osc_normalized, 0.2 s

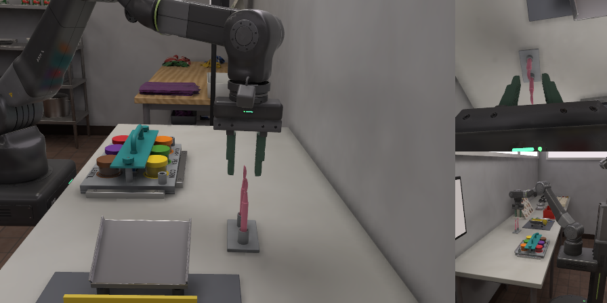R 626 -344 1020, 0 0 -100, -100 6 0, 36. Base. Camera 558 -970 1268, 6 94 -33, 100 -5 4

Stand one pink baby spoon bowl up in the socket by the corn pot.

[0.023, 0.003, -0.083, 0.001, 0.001, 0.042, 0.34, 0.000, 0.000, 0.000]
